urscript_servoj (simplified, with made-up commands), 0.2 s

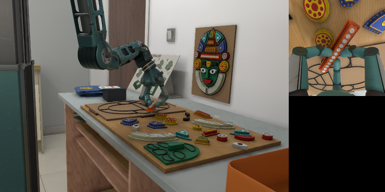R joints -47 6 95 -39 -89 -109, 369 210 61, 0 -1 -100, -89 46 0, 20, tips 0 -20 136, 15 9 135, -15 9 135. Torso joints 777. Base. Camera 67 -801 302, 25 95 -18, 97 -25 3
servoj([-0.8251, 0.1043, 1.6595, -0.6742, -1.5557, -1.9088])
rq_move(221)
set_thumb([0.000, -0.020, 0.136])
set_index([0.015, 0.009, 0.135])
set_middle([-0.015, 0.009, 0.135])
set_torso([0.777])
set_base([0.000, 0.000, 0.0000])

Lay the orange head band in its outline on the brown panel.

servoj([-0.9258, 0.1882, 1.5491, -0.6151, -1.4058, -2.0501])
rq_move(246)
set_thumb([0.000, -0.016, 0.134])
set_index([0.012, 0.006, 0.132])
set_middle([-0.013, 0.006, 0.133])
set_base([0.000, 0.000, 0.0004])
